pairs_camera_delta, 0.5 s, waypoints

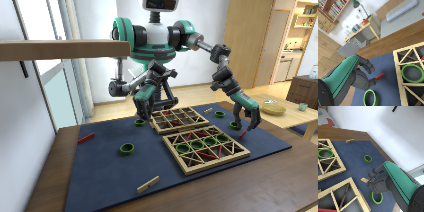R -48 47 660, 8 96 27, -63 26 -73, 0, tips 15 39 124, 23 53 126, 7 54 125, -11 42 56, -22 42 51. L 340 79 622, 9 94 32, -71 -17 69, 20, tips 15 -30 124, 24 -64 126, 7 -64 126, -10 -40 66, -22 -39 59. Base. Camera 384, -1 -92 -40

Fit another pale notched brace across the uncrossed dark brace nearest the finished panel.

R: position x=+78 y=+6 z=+8 rotation rx=-1.2 ry=-3.8 rz=-3.9 thumb thumb_x=+3 thumb_y=+18 thumb_z=-7 index index_x=-2 index_y=-11 index_z=-4 middle middle_x=-2 middle_y=-8 middle_z=-4 ring ring_x=+0 ring_y=+0 ring_z=+0 little little_x=+1 little_y=+0 little_z=+0 | L: position x=+0 y=+0 z=+0 grip=+1 thumb thumb_x=+0 thumb_y=+0 thumb_z=+0 index index_x=+0 index_y=+0 index_z=+0 middle middle_x=+0 middle_y=+0 middle_z=+0 ring ring_x=+0 ring_y=+0 ring_z=+0 little little_x=+0 little_y=+0 little_z=+0 | base forward=+0 left=+0 turn_left=+0.0
